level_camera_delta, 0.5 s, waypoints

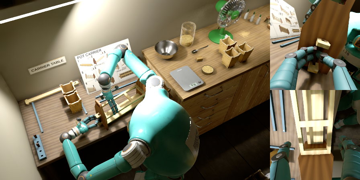R -196 1286 1003, 2 100 0, 62 -1 -78, 126, tips 0 -76 145, 12 74 147, -12 74 147. L -276 1361 952, 76 5 65, 64 -25 -72, 1, tips 0 9 144, 12 -10 146, -12 -9 146. Base. Camera 1443, -2 75 66, 100 2 0

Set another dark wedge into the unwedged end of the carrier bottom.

R500500500t500500500i500500500m500499500 L501506501500500500499t500472483i500523488m500523487
